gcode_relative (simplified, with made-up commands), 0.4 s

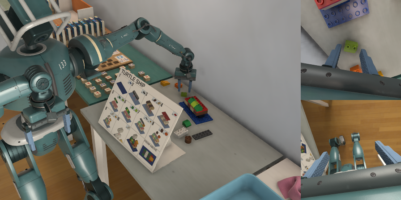R 330 -124 1112, 0 0 -100, 0 -100 0, 110. L 119 758 801, 0 0 -100, -80 -60 0, 45. Base. Camera 1105 -446 1795, -59 57 -57, 69 73 1

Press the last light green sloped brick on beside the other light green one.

T2 G91 G1 X-0.9 Y0.8 Z-10.1 A0.0 B0.0 C0.5 S44.6
